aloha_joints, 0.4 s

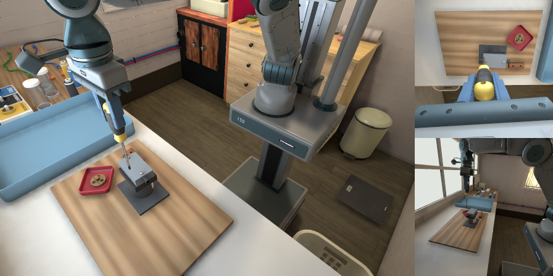R joints -18 39 -45 64 26 87 155, 647 -62 333, 1 0 -100, 5 -100 0, 29. Torso joints 529. Camera 793 328 616, -54 -50 -67, -68 74 0
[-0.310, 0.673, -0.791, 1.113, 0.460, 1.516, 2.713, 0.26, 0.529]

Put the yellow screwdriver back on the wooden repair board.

[-0.351, 0.639, -0.797, 1.183, 0.460, 1.448, 2.721, 0.18, 0.529]
